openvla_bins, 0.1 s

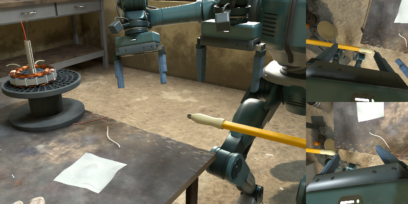R -30 -53 822, 10 99 4, -93 8 36, 110. L 156 -46 663, 2 92 38, -80 -21 56, 110. Camera 432, -2 -92 -38

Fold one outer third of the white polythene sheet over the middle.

126 130 126 129 120 128 255 128 128 128 128 128 128 255
